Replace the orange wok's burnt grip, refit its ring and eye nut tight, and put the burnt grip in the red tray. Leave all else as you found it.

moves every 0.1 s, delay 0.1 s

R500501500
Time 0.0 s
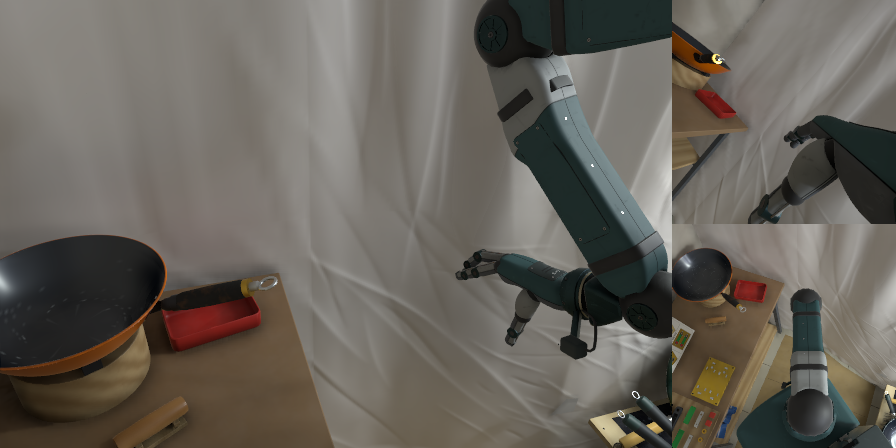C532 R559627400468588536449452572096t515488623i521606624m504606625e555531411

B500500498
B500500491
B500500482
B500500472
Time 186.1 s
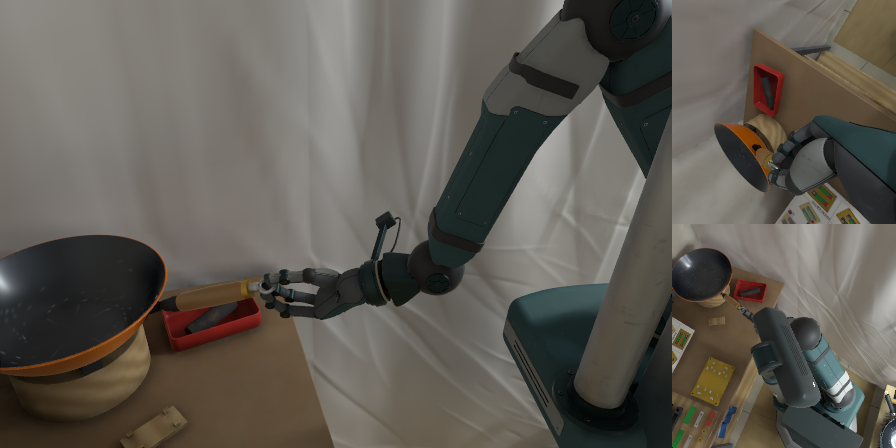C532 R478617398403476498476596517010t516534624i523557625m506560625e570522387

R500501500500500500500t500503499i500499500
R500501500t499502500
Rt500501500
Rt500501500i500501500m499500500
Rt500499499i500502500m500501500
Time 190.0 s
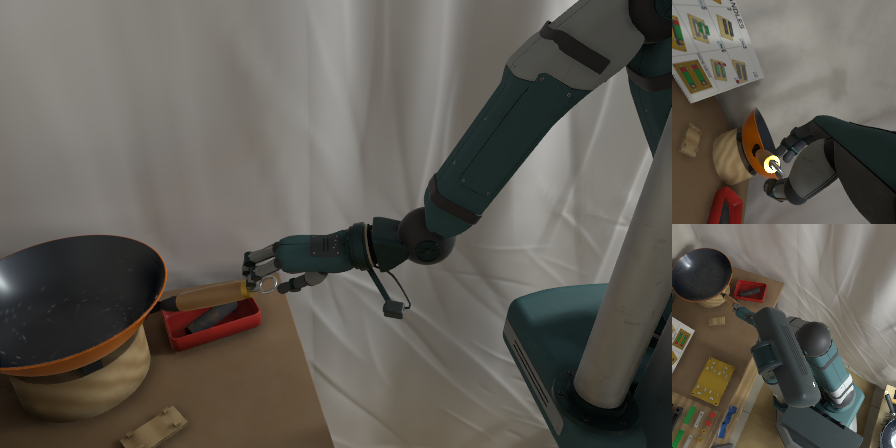C532 R477615397440573532420447473035t515522624i523572625m507571625e579517387

R500501501493502501500t500505500i500494500m500496500
Rt500504499i499498499m500499499
Rt500502500i500497500m500498500
R501500500496501501500
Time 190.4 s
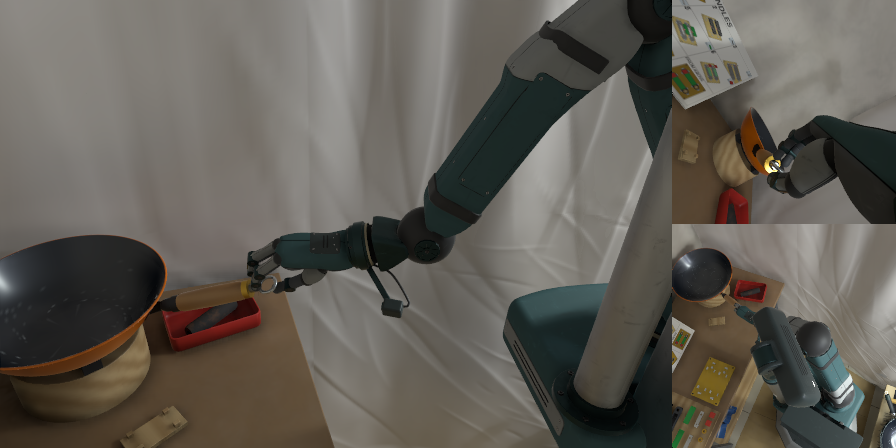C532 R477616397440575528420444480016t515532624i524563625m507563625e579517387

R500499503478508503500t500498500i500501500m500500501
R500499506458515504500t500504499i499498499m500498499
R501501507448518505500t501509498i499496499m500496498
R501502507446519506500t501511498i499495499m500495498
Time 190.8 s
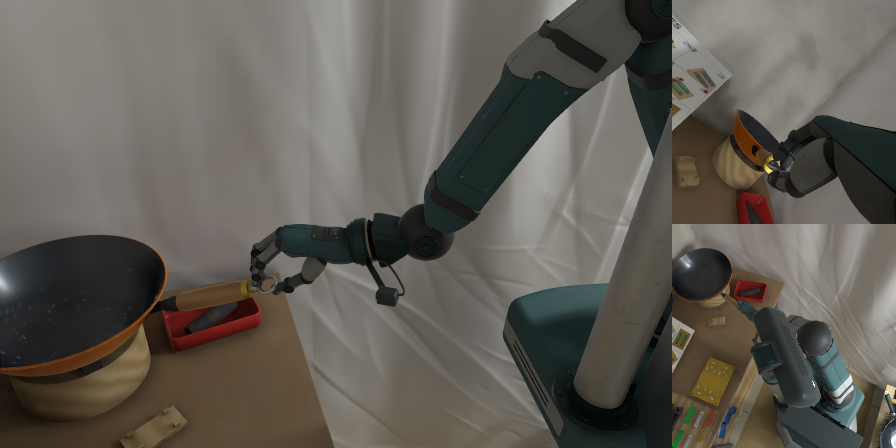C532 R477615398440580504422440516013t515533624i523560625m507561625e579517388

R501503507446519506500
R502504506446519506500m499496499
R502506505446519506500t500506498
R502507504447519506500t500504499m500498500
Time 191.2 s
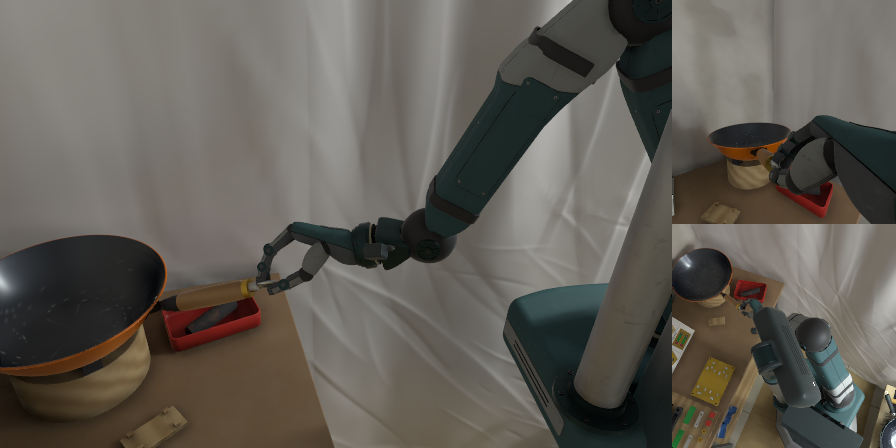C532 R478616398429560464439472574007t515536624i523557624m506559625e577519390

R502507503447519506500t500501499i501500500m500499500
R502508501447518505500
R501508499448518505500t500501500i500501501
R501507498448518505500
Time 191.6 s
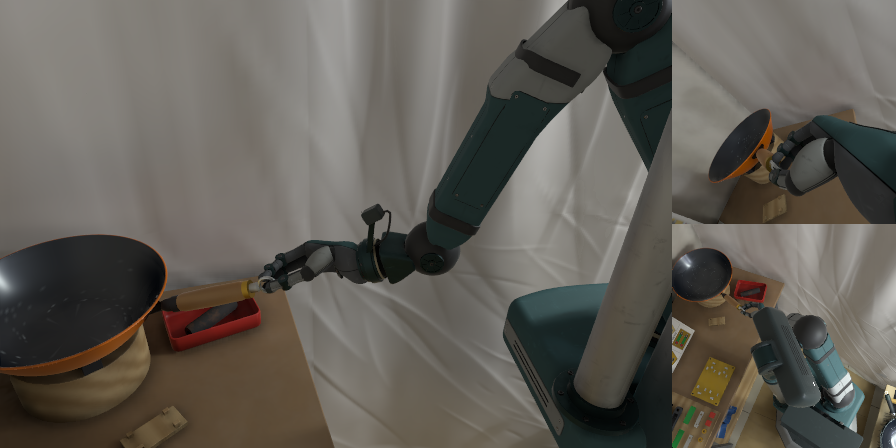C532 R478616398413520454462534586008t515535623i524557624m506559625e573521391

R501506497448518506500
R501505496448518506500i500499500
R500504495448518505500
R500503494451517505500i501500500
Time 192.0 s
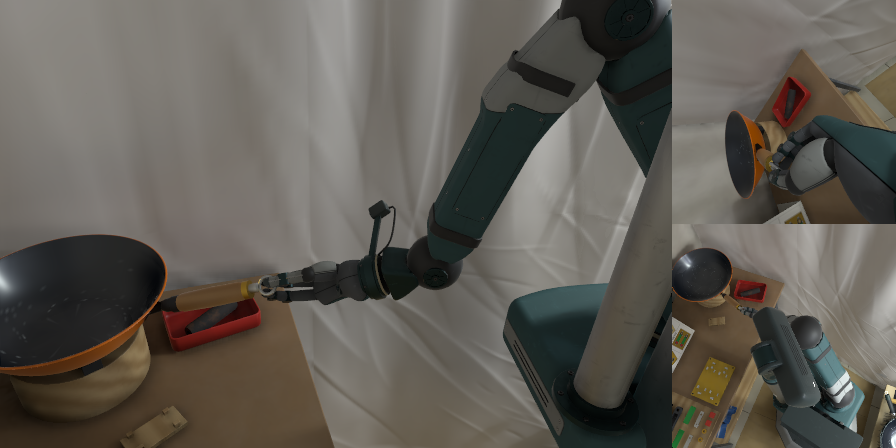C532 R478617398404484479476585546009t515534624i523558625m506559625e570522389

R500502496469511503500t501502499
Rt501501500
Ri500501500
R500501500500500500500m500499500
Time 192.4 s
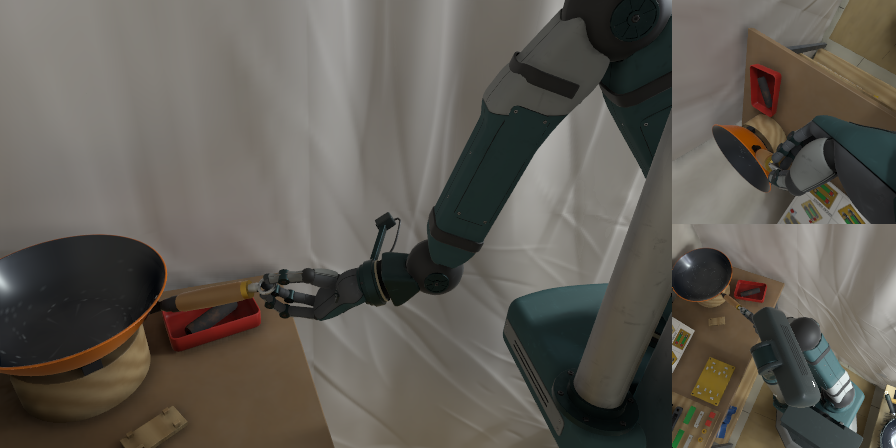C532 R478617398403477498477596515010t515533624i524558625m506559625e570522387

hold
Rt500501500m500500501
Rm500500499
Rt500499500i500501500m500501500
Rt500497500i500503500m500503500
Rt500495500i500505500m500505500
Rt500489500i500512500m500512500
hold
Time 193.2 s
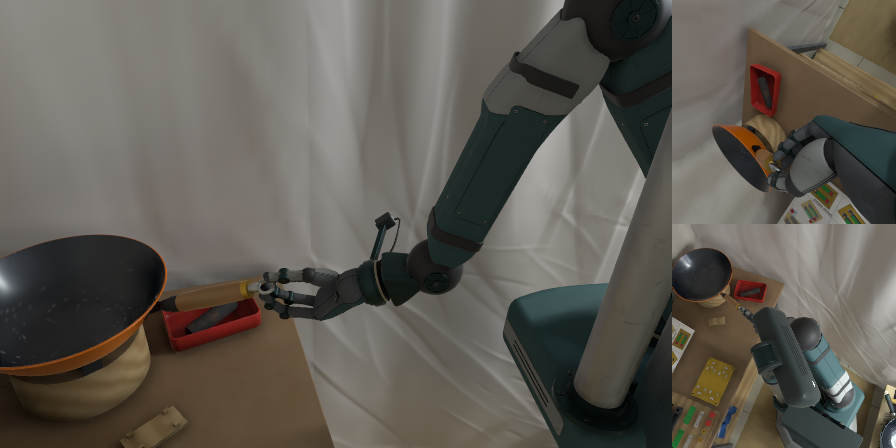C532 R478617398403477499477596515019t515529625i524563625m506563625e570522387

hold
hold
hold
R500500500504499500500t501500500
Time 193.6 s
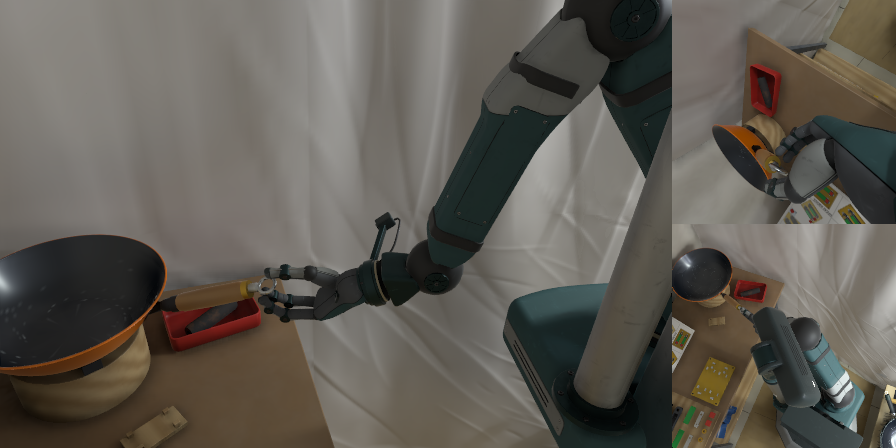C532 R478617398403477499477596515035t515521625i524572625m506572625e570522387

R501500502522492498500
R501499505541486495500
R501498506551482494500
R500496505553481494500
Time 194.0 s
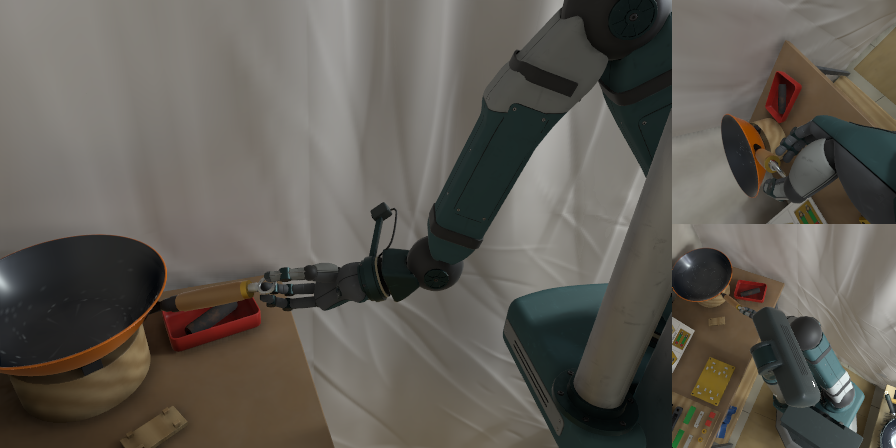C532 R478617398404486477476584549035t515521625i524572625m506572625e571522388

R499496503553481495500
R498495502553481495500
R498495501553481495500
R498495500554481494500
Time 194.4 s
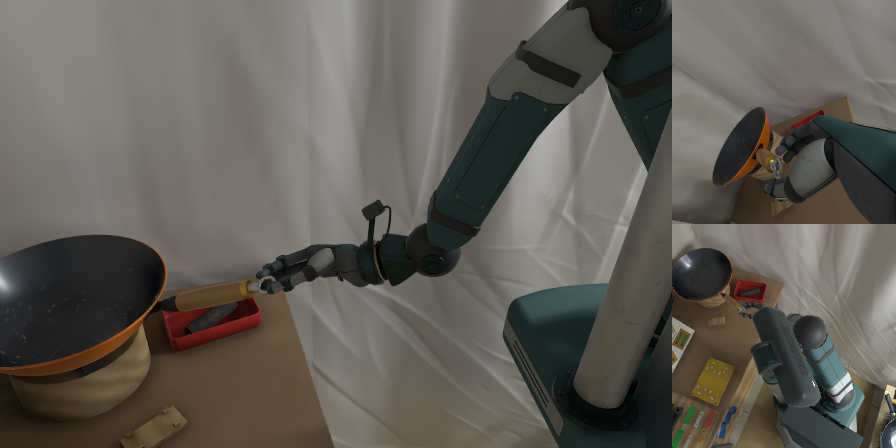C532 R478616398414523454461530587035t515521625i524572625m506572625e573521390

R498495498554481494500
R498496497555481495500
R498497495555480495500
R498497494555481494500
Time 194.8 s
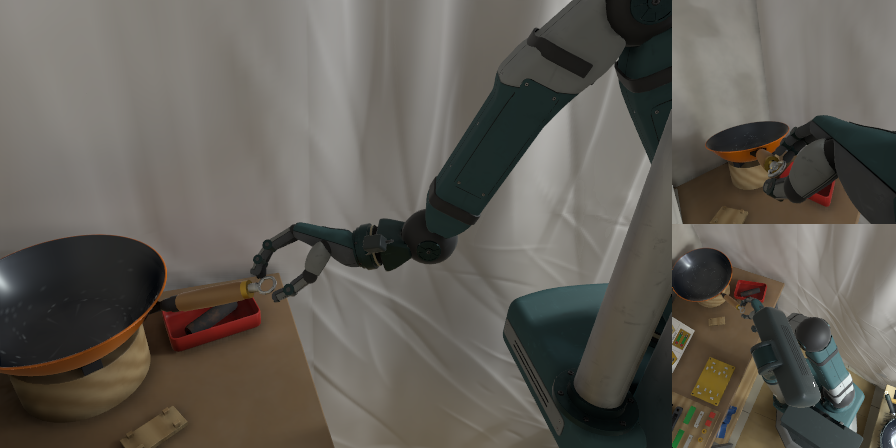C532 R478615398430563467437467570035t515521625i524572625m506572625e577519390

R499498493555481494500
R499500492555480494500
R499502492555480494500
R499503493552482494500
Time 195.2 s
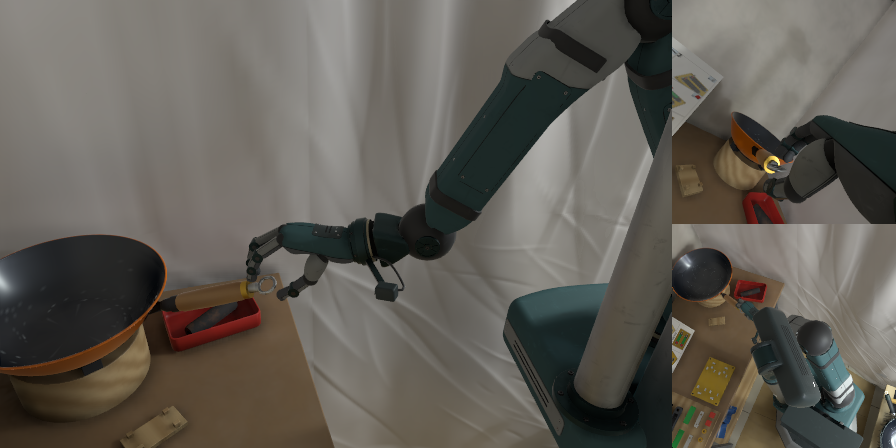C532 R477615397440579509421439508035t515521625i524572625m506572625e579517388

R500502495533488496500
hold
hold
R500502499500500500500
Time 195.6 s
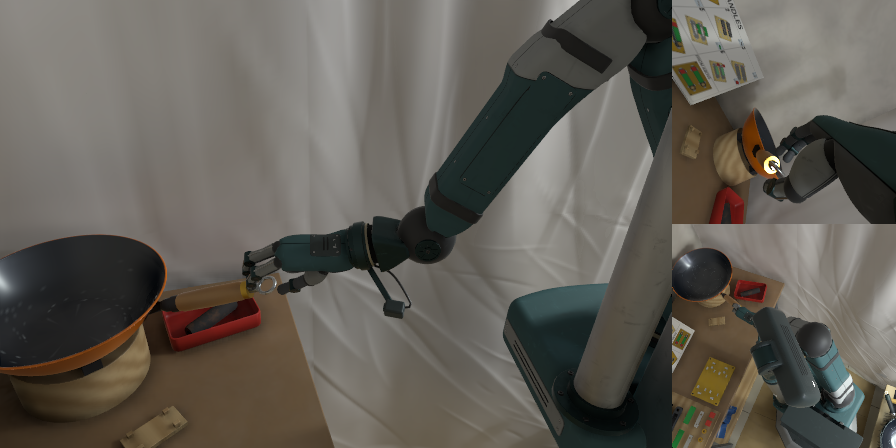C532 R477615397440574532420447473035t515521625i524572625m506572625e579517387

hold
hold
R500501500498501501500t500507500i500495500m500494500
R500501501497501501500t500513500i500488500m500488500
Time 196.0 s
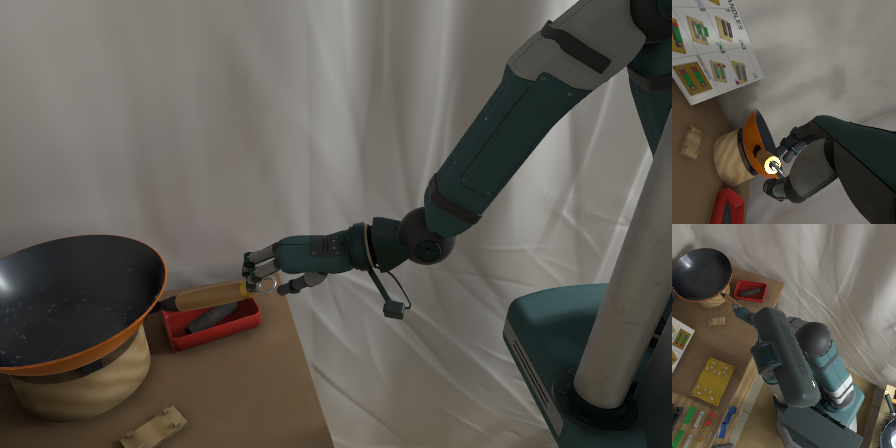C532 R477615397440574531420446473035t515522625i524572625m506572625e579517387

Rt500509499i500491500m500492500
R500501500t500505498i500498499m500498499
Rt500503500i500497500m500497500
R500501500497501500500t500502500i500498500m500498500
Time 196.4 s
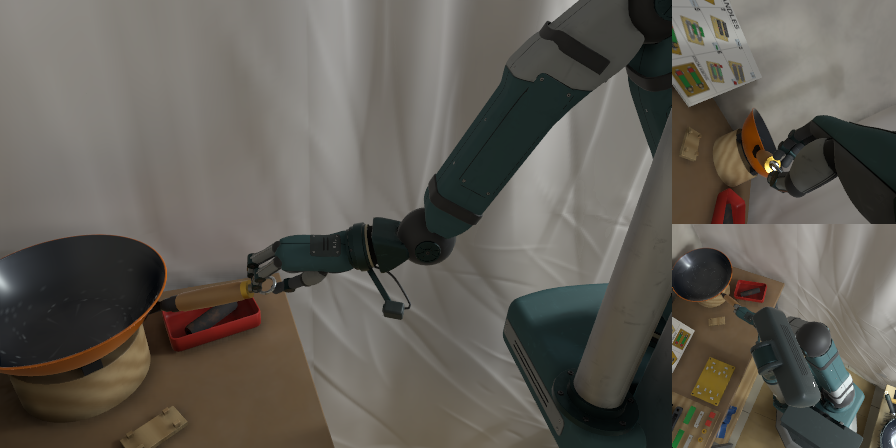C532 R477615397440574530420445475016t516532624i524563625m506563625e579517387

R500500502484506502500t500506499i499496500m500496499
R500499504470511504500t500499500i499500500m500499500
R500500505462513504500t500503500i500499500m500499500
R500501505464513504500t500506498i500498499m500498499
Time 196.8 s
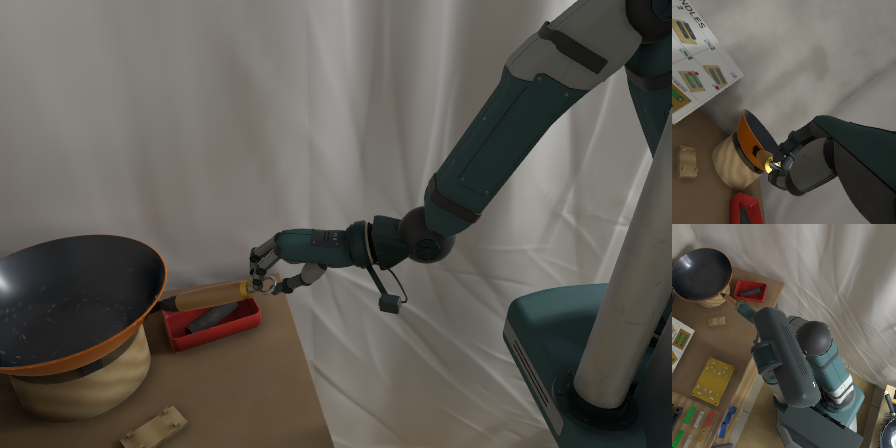C532 R477615397440579513421439501012t515533624i523560625m506560625e579517388

R500501503477508502500t501510497i500496499m500496499
R500501502491503501500t501507498i500498499m500497499
Ri500499500m500496499
hold
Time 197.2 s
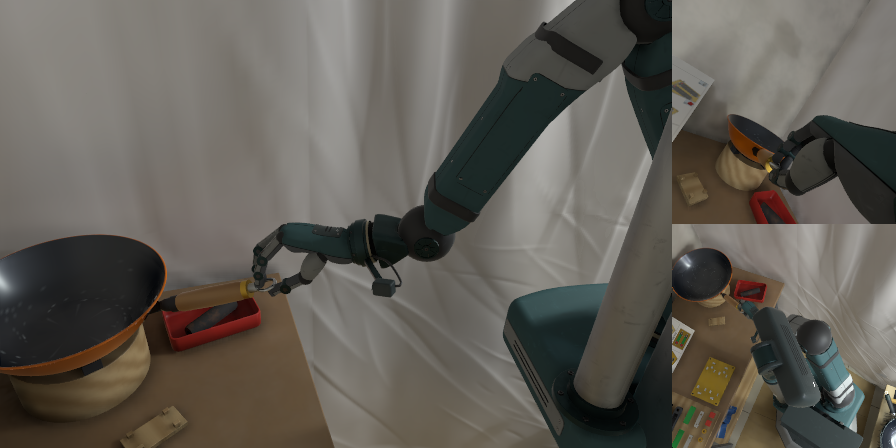C532 R477615397438578497424441526008t515535624i523557624m507560625e578518389

R500501500501499500500t501507498i500499500
R500500499506498499500t502515495i499495498m499493497
R500500499510497499500t502522491i498492497m499490495
R500500499507498499500m499489495
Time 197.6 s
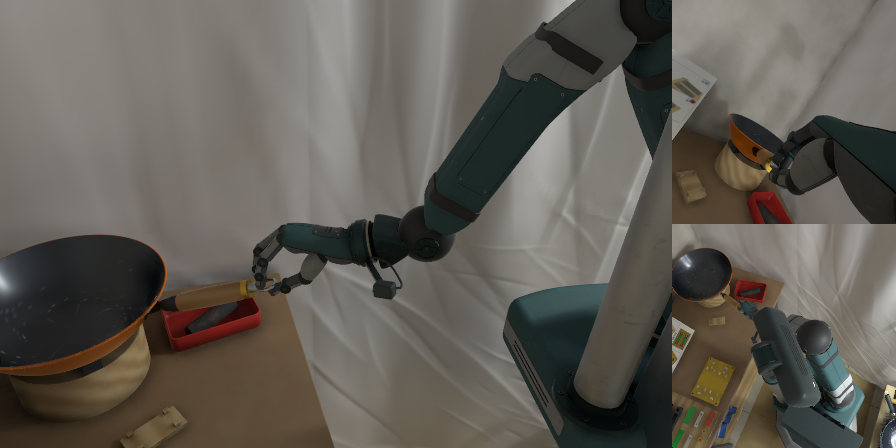C532 R477615397439579500423440521005t516537623i523555624m506559625e578518388

Rm499488495
Rt502520492
R500501500499500500500m499488494
R500501501491503501500i500493498
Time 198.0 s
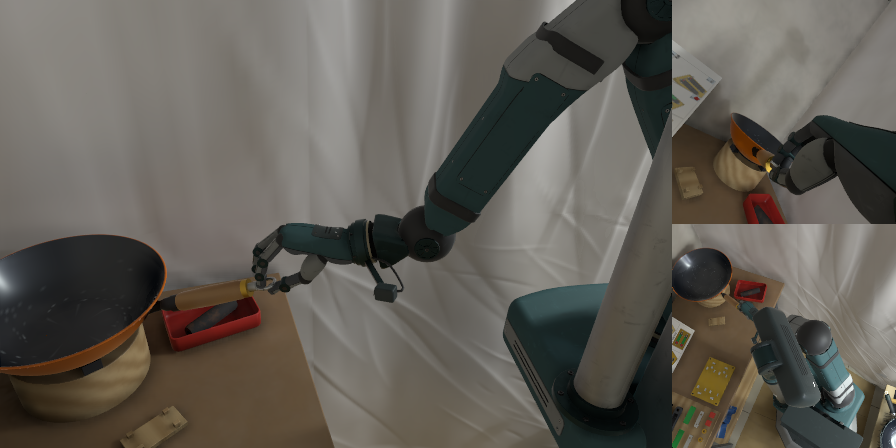C532 R477615397438579503423439518005t516537623i522555624m506559625e578518388

R500501502482506501500
R501502503477508501500
R501502503477508501500
R501502503477508502500
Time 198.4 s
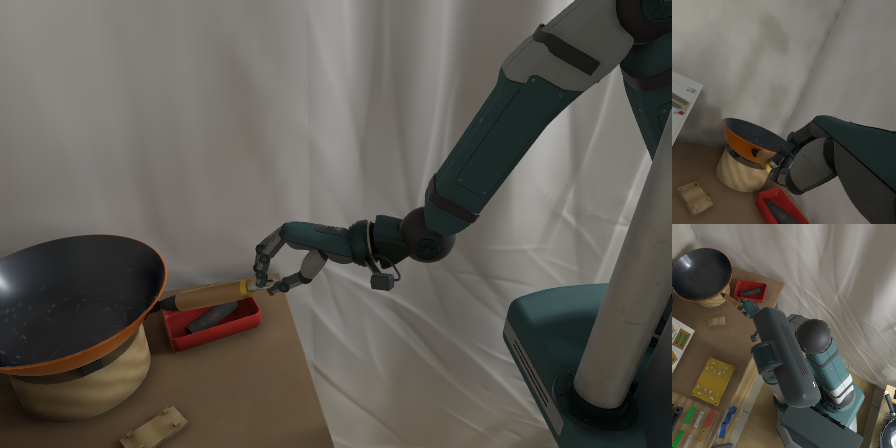C532 R477615397436576488427444540004t516537623i523554624m506559625e578518389

R501502503477508502500
R501502502477508501500
R500502502477507501500
R501503501477508502500
